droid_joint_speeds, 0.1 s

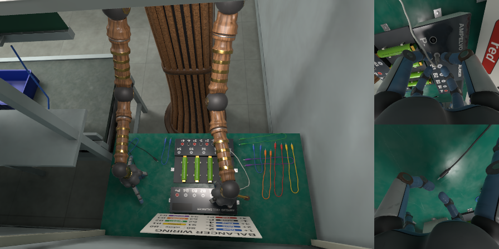R joints 25 25 -32 65 13 -86 -107, 703 -295 54, 0 0 -100, -36 93 0, 21, tips 0 -20 163, 146 0 157, 0 20 163, -140 0 163. L joints -14 37 29 55 -11 -91 -157, 784 220 133, -2 -10 -99, 83 55 -7, 38, tips 0 28 179, 29 0 179, 0 -29 179, -29 0 179. Torso joints 623. Base. Camera 927 174 1466, -39 -11 -92, -5 99 -10

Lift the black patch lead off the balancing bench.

[0.00, 0.00, 0.00, 0.00, 0.00, 0.00, 0.00, 0.89, 0.000, 0.000, 0.000, 0.000, 0.000, 0.000, 0.000, 0.000, 0.000, 0.000, 0.000, 0.000, -0.01, 0.00, -0.01, 0.06, 0.01, -0.06, 0.00, 0.80, 0.000, 0.000, 0.000, 0.000, 0.000, 0.000, 0.000, 0.000, 0.000, 0.000, 0.000, 0.000, 0.000, 0.000, 0.000, 0.00]
